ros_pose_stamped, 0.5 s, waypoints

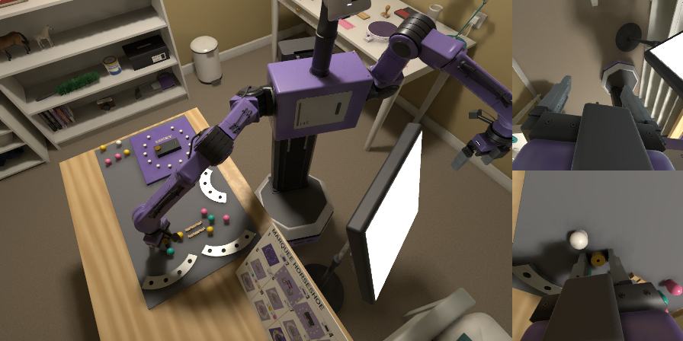R 381 -648 23, 0 0 -100, -90 43 0, 39. L 439 391 306, 0 0 -100, 0 -100 0, 94. Base. Camera 834 -356 1060, -56 8 -83, 19 98 -3
right_pose: {position: {x: 0.3813, y: -0.6484, z: 0.0230}, orientation: {x: -0.535, y: 0.845, z: 0.000, w: 0.001}}
right_gripper: {position: 0.0392}
left_pose: {position: {x: 0.4385, y: 0.3907, z: 0.3063}, orientation: {x: 1.000, y: 0.000, z: 0.000, w: 0.000}}
left_gripper: {position: 0.0940}
base: {forward: 0.0000, left: 0.0000, turn_left: 0.000}

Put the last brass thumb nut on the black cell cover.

right_pose: {position: {x: 0.3815, y: -0.6485, z: 0.0229}, orientation: {x: -0.535, y: 0.845, z: -0.002, w: -0.002}}
right_gripper: {position: 0.0002}
left_pose: {position: {x: 0.4385, y: 0.3904, z: 0.3064}, orientation: {x: 1.000, y: 0.000, z: 0.000, w: 0.000}}
